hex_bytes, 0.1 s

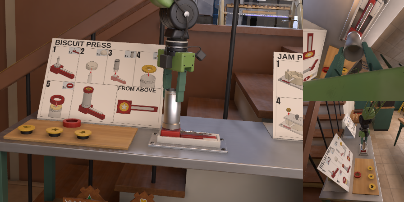R 75 240 1096, 0 100 0, 59 0 -81, 48. Base. Camera 373, 1 22 97, 100 -5 0

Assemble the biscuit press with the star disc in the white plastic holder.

800800800800800800AAD800800800
